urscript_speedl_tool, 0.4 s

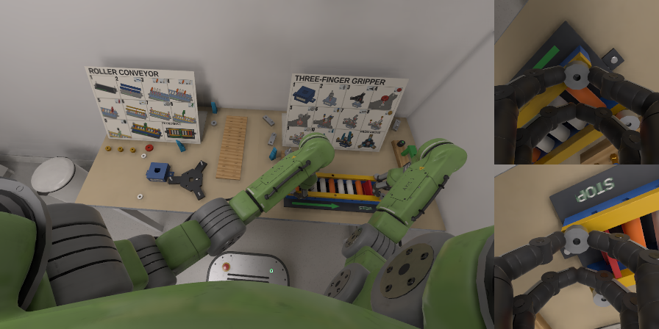R 489 720 272, 0 100 0, -90 0 43, 17, tips 19 -16 145, 18 17 146, -18 5 142, -18 -5 142. L 175 721 291, -1 100 0, -65 0 76, 17, tips 19 16 145, 18 -17 146, -18 -5 141, -18 5 141. Base. Camera 800, 0 88 47, 100 0 0

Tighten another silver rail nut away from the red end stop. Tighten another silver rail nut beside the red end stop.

speedl(in_tool([0.015, -0.035, 0.000, -0.01, 0.00, 2.21]), a=5) # right
rq_move(251) # right
set_thumb([0.000, 0.000, 0.000]) # right
set_index([0.000, -0.001, -0.003]) # right
set_middle([0.000, 0.000, 0.000]) # right
set_ring([0.000, 0.000, 0.000]) # right
speedl(in_tool([0.015, -0.032, 0.000, -0.01, -0.01, 2.19]), a=5) # left
rq_move(252) # left
set_thumb([0.000, 0.000, 0.000]) # left
set_index([0.000, 0.000, 0.000]) # left
set_middle([0.000, 0.000, 0.000]) # left
set_ring([0.000, 0.000, 0.000]) # left
set_base([0.000, 0.000, 0.000])
